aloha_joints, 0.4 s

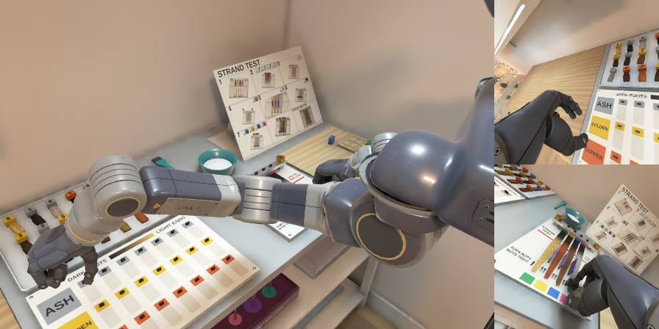R joints 65 31 -109 129 -3 -90 56, 383 -107 47, 8 3 -100, 100 -3 8, 11, tips 16 28 124, 16 65 126, 6 43 74, -10 40 66, -21 39 60. L joints 1 65 61 95 -42 -88 -32, 457 525 164, 0 -1 -100, -71 -70 1, 36, tips 16 -21 124, 24 -72 126, 6 -72 125, -10 -40 66, -22 -39 60. Torso joints 540. Base. Camera -43 627 692, 58 -59 -56, -70 -72 3
[0.017, 1.126, 1.059, 1.654, -0.735, -1.536, -0.562, 0.37, 0.016, -0.021, 0.124, 0.024, -0.072, 0.126, 0.006, -0.072, 0.125, -0.010, -0.040, 0.066, -0.022, -0.039, 0.060, 1.140, 0.542, -1.902, 2.249, -0.054, -1.574, 0.972, 0.12, 0.016, 0.028, 0.124, 0.016, 0.065, 0.126, 0.006, 0.043, 0.074, -0.010, 0.040, 0.066, -0.021, 0.039, 0.060, 0.540, 0.000, 0.000, 0.000]

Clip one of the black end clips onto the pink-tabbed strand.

[0.017, 1.126, 1.060, 1.658, -0.734, -1.537, -0.564, 0.38, 0.016, -0.021, 0.124, 0.024, -0.072, 0.126, 0.006, -0.073, 0.125, -0.010, -0.041, 0.065, -0.021, -0.039, 0.060, 0.991, 0.518, -1.707, 2.181, -0.006, -1.628, 0.896, 0.12, 0.016, 0.029, 0.124, 0.015, 0.065, 0.126, 0.006, 0.043, 0.074, -0.010, 0.040, 0.066, -0.021, 0.039, 0.059, 0.540, 0.000, 0.000, 0.000]
